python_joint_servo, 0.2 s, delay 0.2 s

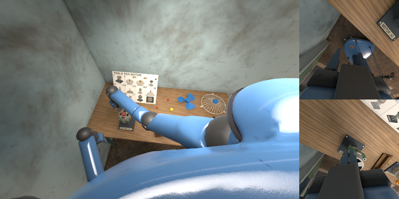R joints -29 34 59 1 -93 15, 561 56 984, -1 1 -100, 24 -97 -2, 8. L joints 6 -12 113 0 -101 -5, 358 243 949, 0 0 -100, 2 -100 0, 52. Torso joints 845. Base. Camera 95 -24 1757, 50 -19 -84, -35 -94 0
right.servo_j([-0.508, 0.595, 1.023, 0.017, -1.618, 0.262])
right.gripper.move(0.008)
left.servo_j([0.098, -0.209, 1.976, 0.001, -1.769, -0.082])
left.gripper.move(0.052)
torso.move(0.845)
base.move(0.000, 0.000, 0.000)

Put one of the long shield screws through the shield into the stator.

right.servo_j([-0.506, 0.596, 0.992, 0.017, -1.588, 0.261])
right.gripper.move(0.000)
